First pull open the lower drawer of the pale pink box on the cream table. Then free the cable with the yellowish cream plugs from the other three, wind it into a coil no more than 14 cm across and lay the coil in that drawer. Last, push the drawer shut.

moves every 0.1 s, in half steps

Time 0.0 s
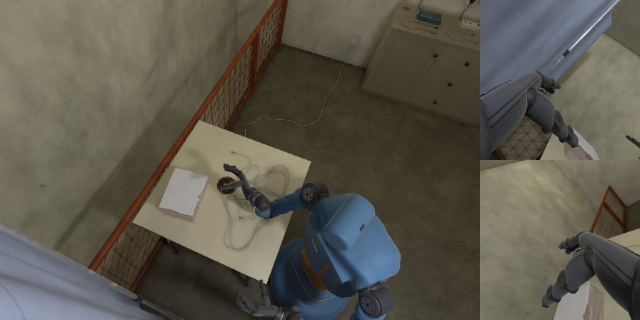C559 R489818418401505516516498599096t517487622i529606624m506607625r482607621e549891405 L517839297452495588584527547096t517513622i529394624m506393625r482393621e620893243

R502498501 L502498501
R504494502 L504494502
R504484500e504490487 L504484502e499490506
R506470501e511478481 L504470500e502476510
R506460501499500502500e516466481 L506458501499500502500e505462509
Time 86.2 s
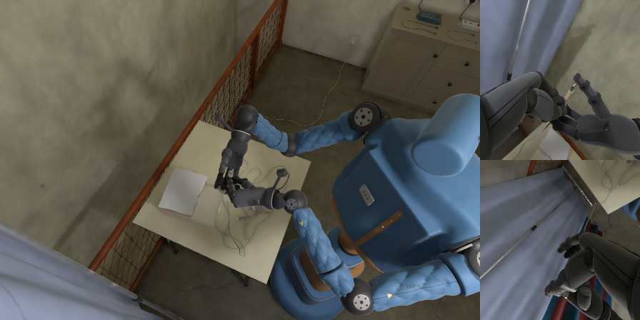C559 R489711361471483406490598485073t517503625i528592625m506592625r483592621e558751419 L497716361454540579586500551000t517460624i524451625m506455563r486457556e583720274

Rt500496499
R504496495t500509501i499491501m500494500 Lt504474488i498526485
Rt500501499i500499500m500499500 Lt502484493i499516492m500501503r500501502
Rt500499499 Lt501503498i501495499m500500506r500501505
Ri500503499m500499500r500499500 Lt500518500i502481501m500501510r500502509
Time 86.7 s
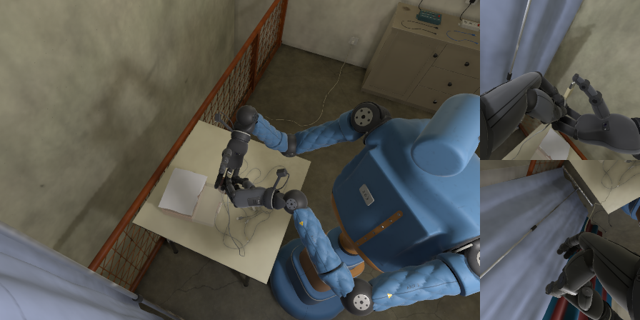C559 R489711360471483406490598485069t517503624i527589625m506590625r483591621e558751418 L497716361454540579586500551000t516462623i524449624m506455568r487459560e583720274

Rt500499500i500502500m500501500 Lt500519500i502477500m500501508r500501508
Ri500501500 Lt501517500i502481500
Rt500501500 Lt500506500i501492500m500500502r500500502
Lt500501500i500499500
Lt500498500i500502500
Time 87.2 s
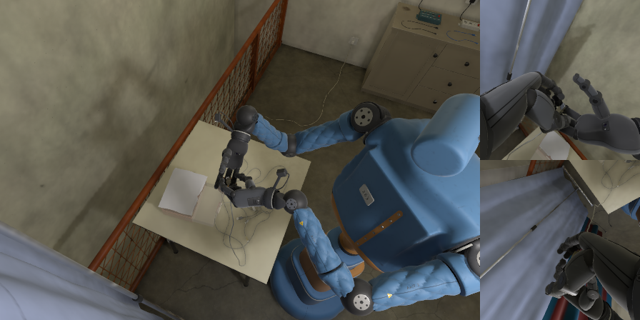C559 R489711360471482406490598485070t517503624i528590625m506590625r484590621e558751418 L497716361454540579586500551021t517479623i526428625m506456575r487460566e583720274

Li500502500
hold
hold
hold
hold
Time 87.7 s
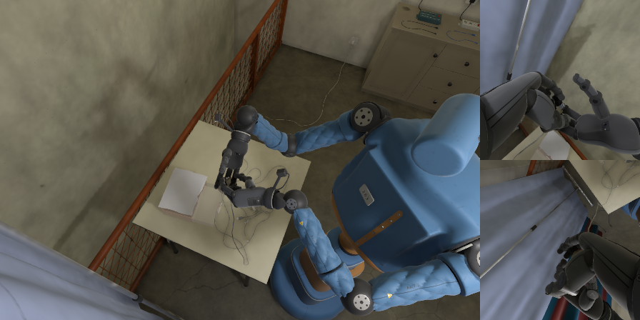C559 R489711360471482406490598485070t517503624i528590625m506590625r484590621e558751418 L497716361454540579586500551019t517478623i526429625m506456575r487460567e583720274

hold
hold
hold
hold
hold
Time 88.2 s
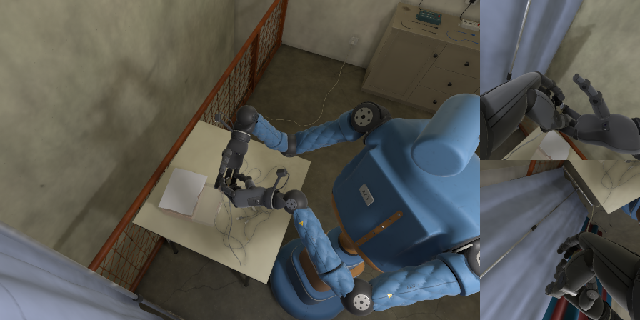C559 R489711360471482406490598485070t517503624i528590625m506590625r484590621e558751418 L497716361454540579586500551019t517478623i526429625m506456575r487460567e583720274

hold
hold
hold
hold
hold
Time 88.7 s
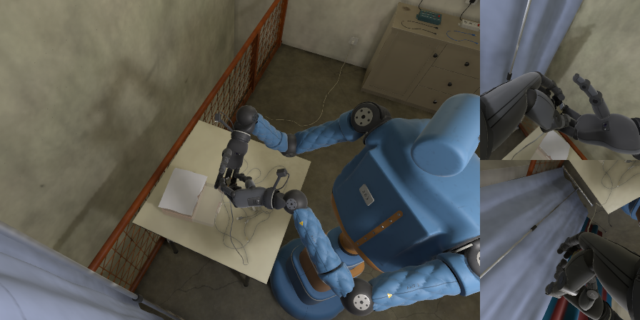C559 R489711360471482406490598485070t517503624i528590625m506590625r484590621e558751418 L497716361454540579586500551019t517478623i526429625m506456575r487460567e583720274

hold
R504498497
hold
hold
hold
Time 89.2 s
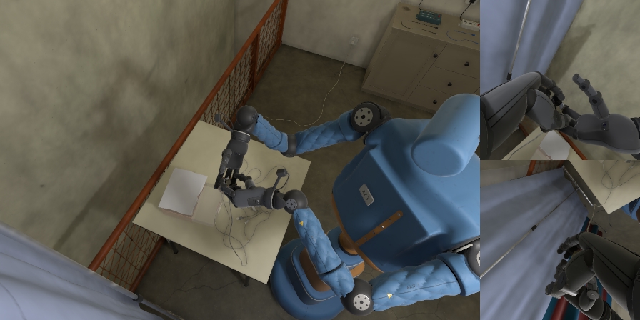C559 R489711360471482406490598485070t517503624i528590625m506590625r484590621e558751418 L497716361454540579586500551019t517478623i526429625m506456575r487460567e583720274

R505496498
hold
hold
L506496496
L512488484e499482479
L522480468t500504500i501496500e500468460
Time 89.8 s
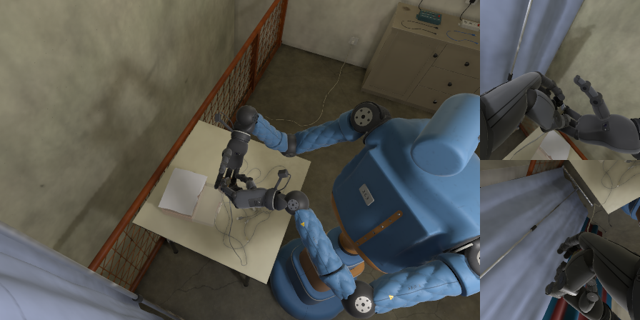C559 R489711360471482406490598485070t517503624i528590625m506590625r484590621e558751418 L498715359453540579586500551019t517478623i526429625m506456575r487460567e583719272

L526474460t500510500i501491500
L528472456t500515500i502486500
L534466448t500516500i502485500
L539464439e520486441
L536468444e520484445
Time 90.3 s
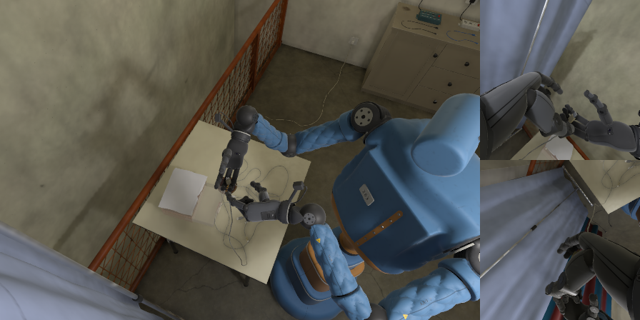C559 R489711360471482406490598485070t517503624i528590625m506590625r484590621e558751418 L506707345453540579586500551047t517497623i527411625m506456575r487460567e587714258

L529474459e515484461
L518484477
hold
hold
hold
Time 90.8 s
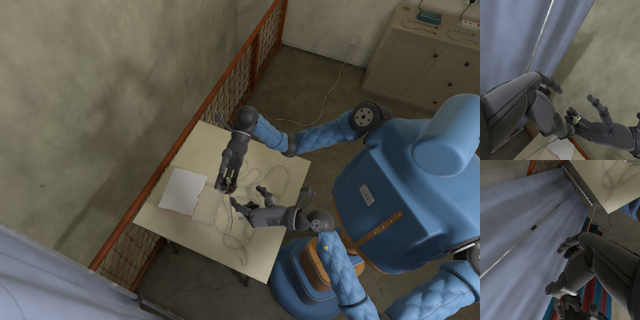C559 R489711360471482406490598485070t517503624i528590625m506590625r484590621e558751418 L508705341454540579586500551048t517498623i528410625m506456575r487460567e589712252

hold
Li500499500
Lt519489502i501489498m500500508r500501502
Lt547464494i503473492m500486534r500499519
Lt555440476i505457479m500441549r498470548
Lt532425459i504461475m500399520r493418542
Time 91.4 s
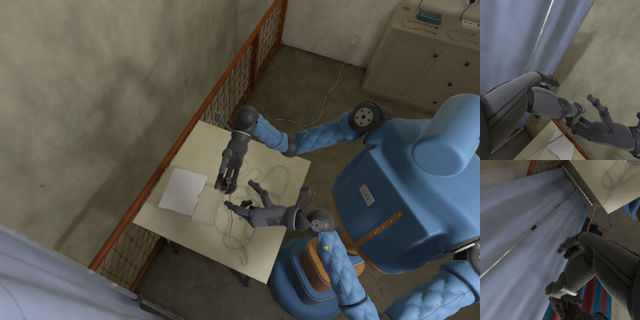C559 R489711360471483406490598485070t517503624i528590625m506590625r484590621e558751418 L508705341454540579586500551039t565465617i530381616m506439613r487457592e589712252

Lt494432457i503478482m500413493r491401507
Li501491491r493429480
Lt485483490r497472481
Lt494496499i499508506m500502501r499494495
Lt501501501i497531515m500521511r501511508
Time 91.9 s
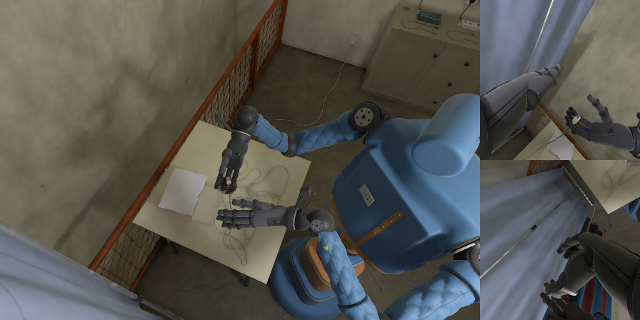C559 R489711360471483406490598485070t517503624i528590625m506590625r484590621e558751418 L508705341454540579586500551025t561399575i533360599m506354608r478357599e589712252

Lt502503502i495549510m500545511r504536516
Lt501503503i496545499m500548502r505553508
Lt504504503i498527494m500536494r504544498
Lt504504502r502527492
Li500504498m500508496
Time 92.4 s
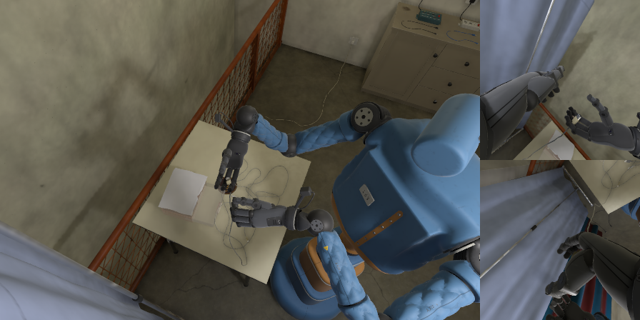C559 R489711360471483406490598485070t517503624i528590625m506590625r484590621e558751418 L508705341454540579586500551000t565403579i527417606m506412613r484417608e589712252

hold
R505494498500500504500t500502500i500498500m500497500r500497500 L506500501498502504500r500501499
R511484496501498521500t500504500m500499500 L515506505492510512500i500501500
R515472496502496537500t500516500i499492500m500495500 L527514509487518522500
R520464496504496546500t500501500i500499500m500499500 L538520514481526535500
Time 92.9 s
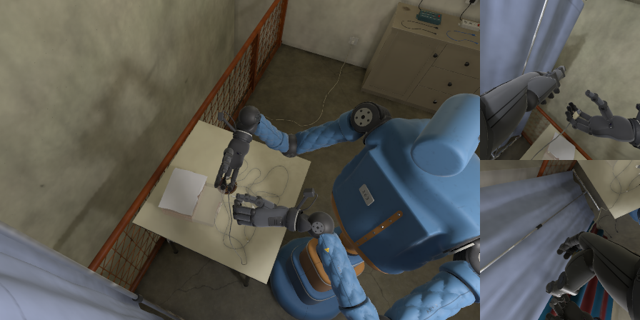C559 R491708360475479405476596485062t517509624i527587625m506588625r484588621e559753419 L511707342456541580589510544000t566405579i527419605m506415611r484421606e591715250

R522460495504496551500t500511499i499493499m500495499 L545524517477534542500
R522460495503496553500t500493500i500502500m500501500 L548528519476536544500e527524471
R521460497504496555500m500501500 L546528520476536544500
R521460497504496555500 L546528520476536544500
R519458498502494555500 L546528520477536542500
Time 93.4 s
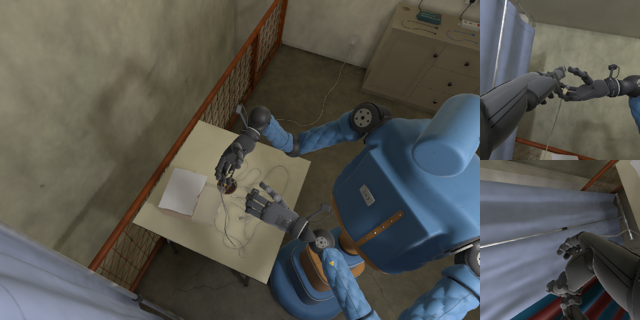C559 R496698359491474404433573487063t517507624i527587625m506587624r484588621e562755421 L523715348465543583584553507000t566405579i527419605m506415611r484421606e598722244

R521458497503494553500 L545528522477536542500
R522460495503496553500 L545528522476536544500
R524462496502496555500 L545526522474536543500
R525462494502496555500t500501500i500498500m500497500r500497500 L543524521475536541500
R526464493501500552500t500503500i500497500e507508486 L534522521477536542500
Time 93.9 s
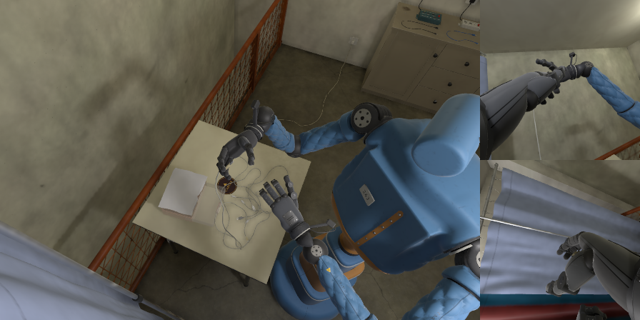C559 R502688358508477403406531485064t517506624i527586625m506587624r484587621e564757421 L534723354474551582552579467000t566405579i527419605m506415611r484421606e600723242

R529466492499504553500e511514481 L525518521476534544500
R530470493497510552500m500499500e517518479 L514514520475530546500
R531472491497512552500t500502500i500498500m500498500r500494500 L506510521475524546500
R534472490494512553500t500510499i500494499m500496499 L497506521475512550500
R535474488494512553500t501518498i499489499m500493499r500495500 L489504522477500556500
